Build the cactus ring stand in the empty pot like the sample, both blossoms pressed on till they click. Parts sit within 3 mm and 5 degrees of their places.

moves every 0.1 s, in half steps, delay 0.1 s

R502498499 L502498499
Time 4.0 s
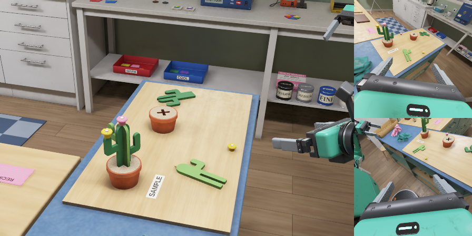C530 R632609552441560446440513579110e700646630 L565616429455545577586498551110e623656330

B505500505
B516500516
B531501531
B543502543
B550503550
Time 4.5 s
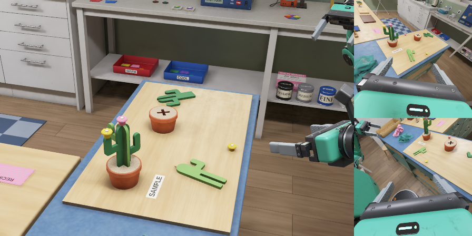C530 R619608551445560442435513575110e685646632 L560615423450545574582498557110e624656329

B552503552
R506498498 B549503549
B540502540
B526501527
B511500512
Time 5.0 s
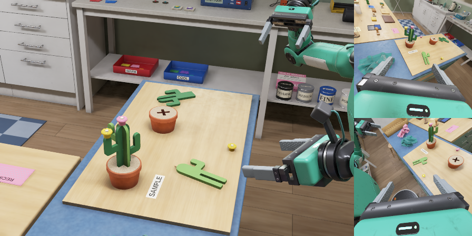C530 R579609543457561433423514562110e631646635 L544616407438545564571497570110e625657326

hold
hold
hold
hold
hold
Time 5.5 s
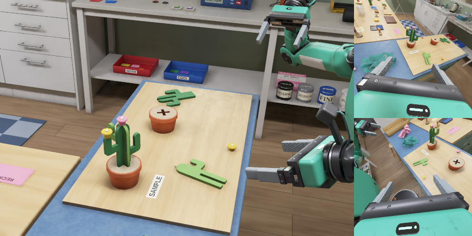C530 R579609543457560433422513562110e625646635 L545616406437545563570498571110e626657325

hold
hold
hold
hold
R483508515
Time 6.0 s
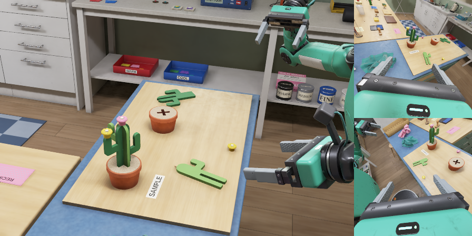C530 R579609543457560433422513562110e625646635 L544616406437545563570498571110e625656325

R463518533502500498500
R444532551506502489500
R433542563512502477500
R429546568520504468500
R431546568527506460500e461460499
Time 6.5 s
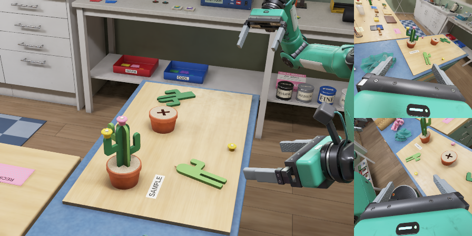C530 R565617555465570437425519563110e626649634 L544616406437545563570498571110e625656325

R435546565531508458500e462442501
R439546566533510457500e466434502
R440546568535512459500e457434496
R440544568535512461500e453438490
R443542564534512465500e452444484
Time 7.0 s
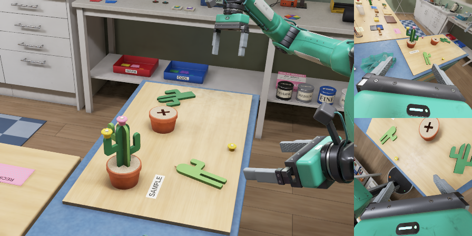C530 R546631574494593464440526576110e615634634 L544616406437545563570498571110e625657325

R446540561535512467500e456438484
R446542561537512467500e453422478 Le500500498
R443542564537512469500e450414471
R441546566540510472500e442416460
R440550568540510472500e436430449
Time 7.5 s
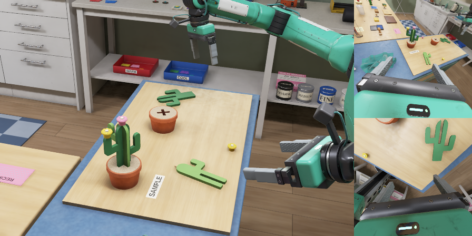C530 R530643591524597494456516588110e602616629 L544616406437545563570498571110e625656325

R437556567534510477500e430444440
R436562563528506485500e431456436
R443566555519504492500e440466438
R453566543e452492452
R469556530
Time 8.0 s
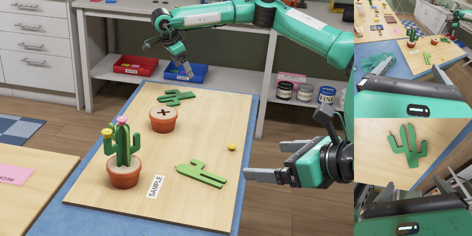C530 R514661607541590515463501593110e585602613 L544616406437545563570498571110e625657325

R486538515
R497522507
hold
R502500500
hold
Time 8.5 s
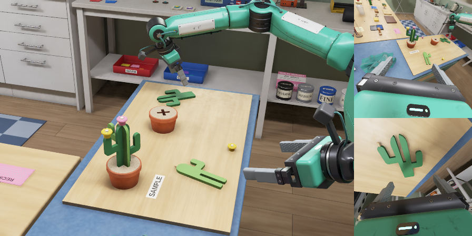C530 R511669610540590516463500593110e581605610 L544616406437545563570498571110e625657326

hold
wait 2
R504496501
hold
hold
R502502500
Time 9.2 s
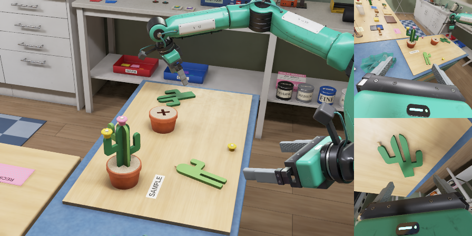C530 R511668610539591516463500593110e581604610 L544616406437545563570498571110e625657325

R502514500
R500530500
R500542500502500498500
R500548500
R500550500
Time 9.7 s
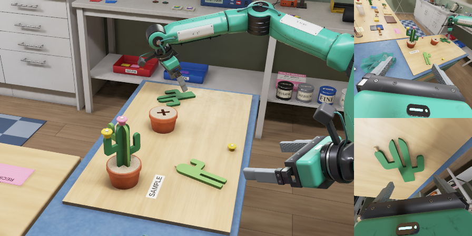C530 R510675610540590516463500593110e580608609 L544616406437545563570498571110e625657325

R502544500
R502532500
R502518500
R502508500
hold
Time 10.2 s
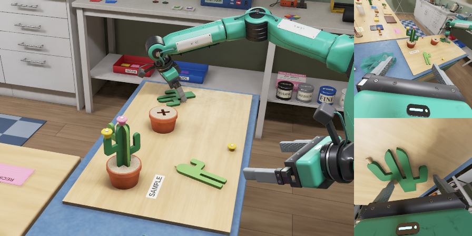C530 R510685610540590516463500593110e578613609 L544616406437545563570498571110e625657325

hold
hold
R502498502500500500460
R502498502500500500460
R502498500500500500460
R502498500500500500460
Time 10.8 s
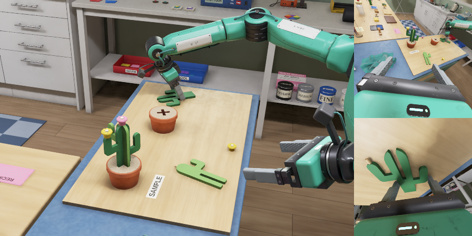C530 R510686610540590516463500593078e578613609 L544616406437545563570498571110e625657325

R502498500500500500490
R502498500500500500490
R502492502500500500490
R504480501
R497458484496500513500
R486436456492502536500
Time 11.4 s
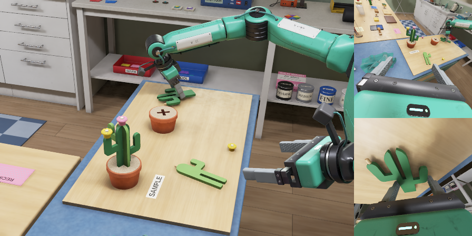C530 R510684610541590516463500593078e579612609 L544616406437545563570498571110e625657325

R475424433489506551500
R473426420484506558500
R469430412482506558500e552474537
R467432411482506558500e544478528
R466434407483506560500
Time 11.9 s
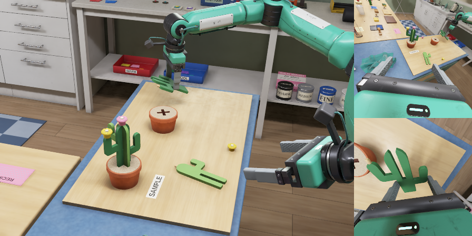C530 R503666592497600506468494595078e593602620 L544616406437545564570498571110e625657325

R468438406480506559500
R468442404478504559500
R468450404477504561500
R471468408478504557500
R475494419481502548500e492522500
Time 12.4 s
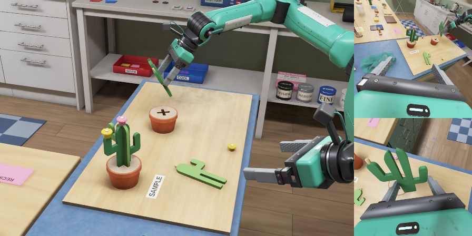C530 R493649563439579489477497597078e600602625 L544616406437545564570498571110e625657325

R483514442486500533500
R494526471
R500522492
R502512500
hold
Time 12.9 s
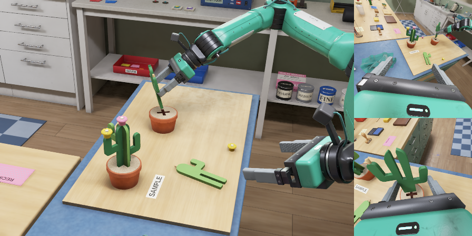C530 R490653552426565483478500598078e598607625 L544616406437545563570498571110e625656325

hold
R502498500
R506500501
R511506502
R515512503500502502500
R517514505
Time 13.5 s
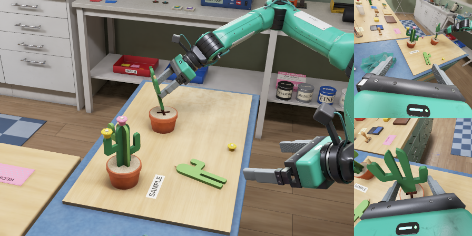C530 R491654552426565483478500598078e599608625 L544616406437545563570498571110e625657325

R515516503
R511516502
R504512501
R498506500500502500500
R494502499
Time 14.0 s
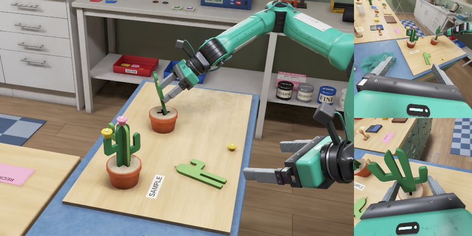C530 R493658553425564484479500598078e600610627 L544616406437545563570498571110e625657325

R493502497
R500500500497500507500
R509500504496500521500
R515502505493500530500e531538523
R517504505493500528500
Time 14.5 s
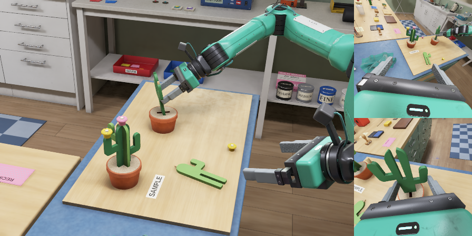C530 R493659553421559484480500598078e601614628 L544616406437545564570498571110e625657325

R515504503496500523500
R513506502499500514500
R508502500500498508500
R506500501
hold
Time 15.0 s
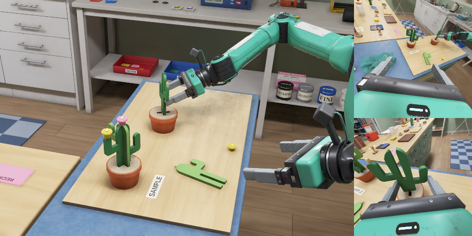C530 R495660553411542481479500598078e607623631 L544616406437545563570498571110e625657325

R504498501500500498500
hold
R504502501
R504508501
R504514501
R504518501
R504516501
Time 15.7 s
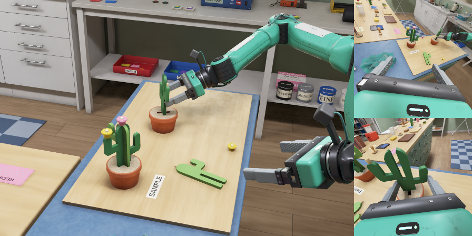C530 R496662553411542481480500598078e607624631 L544616406437545563570498571110e625657325

R504514501
hold
R504504501
hold
hold
R504504501502500498517
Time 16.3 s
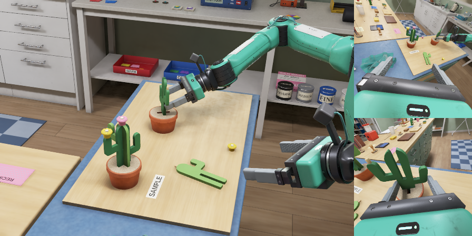C530 R496664553411541481480500598078e607626631 L544616406437545563570498571110e625657325

hold
hold
R502498500
hold
hold
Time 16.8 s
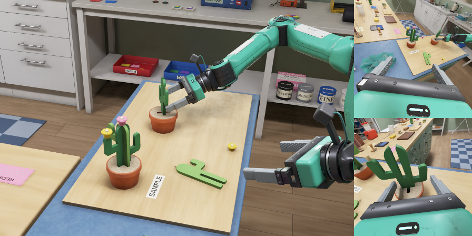C530 R496665553411542482480500598095e607626631 L544616406437545563570498571110e625656325

hold
hold
hold
hold
R513494504499500496500
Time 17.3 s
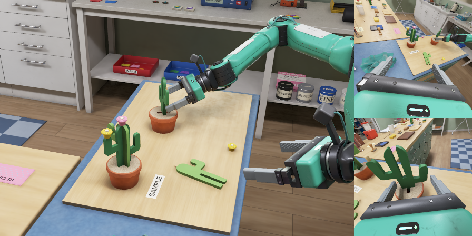C530 R496665553411542482480500598095e607625631 L544616406437545563570498571110e625656325

R523488506500500492500e509474506
R536482508502500487500e514466510
R546480506503500483500e518464509 Le502496498
R548480487495502472500e507458503
R544482461486504460500e482454489
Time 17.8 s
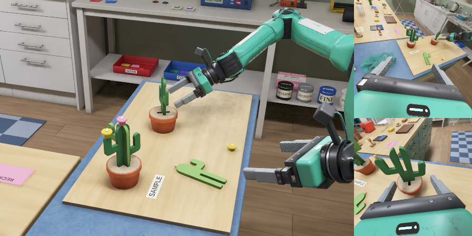C530 R504662554417553482480502598095e611619633 L544616406437545563570498571110e626656325

R535484437481508451500e454452474
R530492419478512447500e433456458
R528494411480514445500
R528494409481514444500
R527494407485516444500
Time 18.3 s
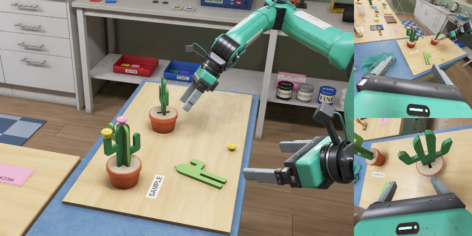C530 R513659535448582477497526597095e598607625 L544616406437545563570498571110e626656325

R527498407487518443500e419476424
R527500407491518443500
R525500408494520444500
R525504408496520446500
R524510410500520447500
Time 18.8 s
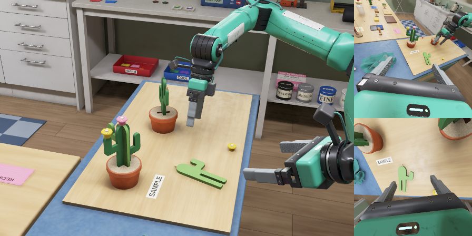C530 R519659511488596475527528592095e576602603 L544616406437545563570498571110e626656325

R524516410504520446500
R523522414507520448500
R517536430506516458500
R514546444505510471500
R509542470501504486500
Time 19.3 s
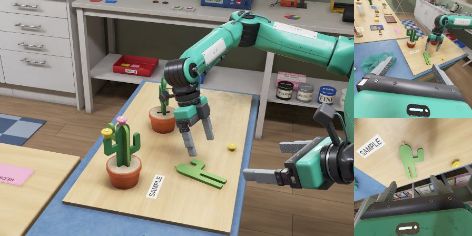C530 R524665487530593477552504586095e560607577 L544616406437545563570498571110e626656325

R504530489
R504514499
hold
hold
hold
R500498502
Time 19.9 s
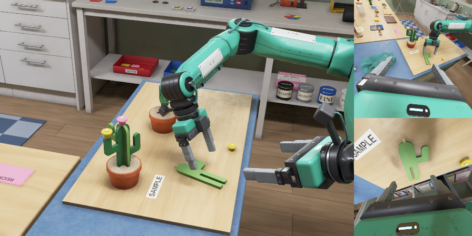C530 R526672483536590477553500585095e558612572 L544616406437545563570498571110e626656325

R502500502500500500477
R504510499
R506524497
R506534497498498500500
R506538499
R506538499
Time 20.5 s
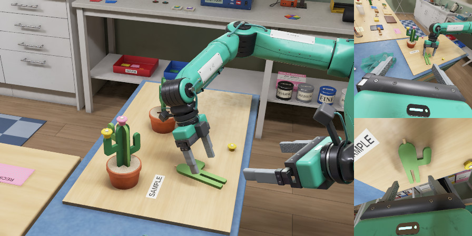C530 R526676482536590477553500585082e557615572 L544616406437545564570498571110e626656325

R504536499
R502526502
R502516502
R502506502
hold
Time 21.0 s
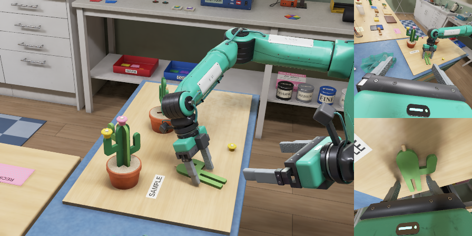C530 R526685482536590477552500585072e557619571 L544616406437545563570498571110e626656325

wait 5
R503498504
hold
hold
hold
R500498502500498500460
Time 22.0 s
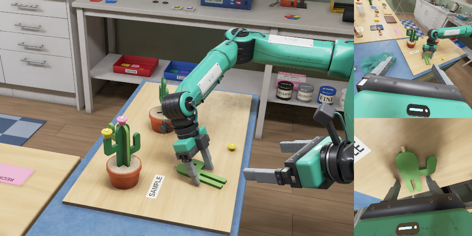C530 R527686482536590477552501585072e557619572 L544616406437545564570498571110e626656325

R500498502500498500460
R502498500500500500460
R504498501500500500460
R502498502500500500490
R502498502500500500490
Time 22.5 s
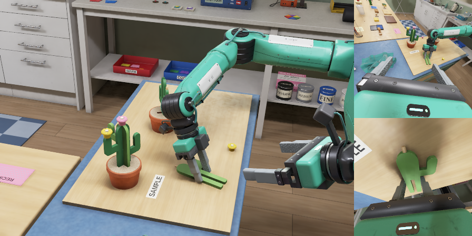C530 R526686482537590477552500586041e557619571 L544616406437545564570498571110e626656325

R502490502500500500490
R502480502
R501452506496498501500e503472506
R500416510493492503500e507458513
R493394520483480507500
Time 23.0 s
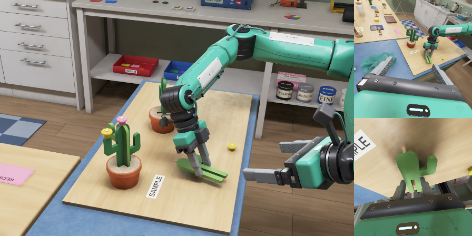C530 R526678483537590476551502586041e557616572 L544616406437545564570498571110e625656325

R489396530474468511500
R487408539466462513500
R484414544463460517500
R483420548463458519500
R481426550462458523500
